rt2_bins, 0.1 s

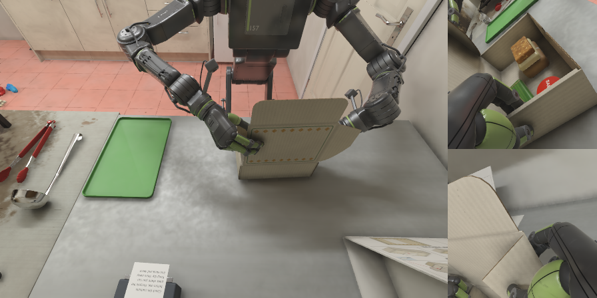R 578 -71 176, -5 88 -48, 100 6 1, 29, tips 15 25 123, 23 69 125, 6 69 124, -9 41 63, -21 40 56. L 516 119 48, 3 -13 -99, -7 99 -14, 0, tips 15 -40 124, 23 -55 125, 5 -55 124, -10 -42 56, -22 -42 51. Base. Camera 952 -154 588, -63 0 -77, -1 100 1

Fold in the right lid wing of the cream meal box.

0 130 129 129 128 128 128 208 128 129 128 128 127 128 128 127 128 128 128 127 128 128 128 128 128 128 128 128 128 255 128 128 128 128 128 128 128 128 128 128 128 128 128 128 128 128 128 128
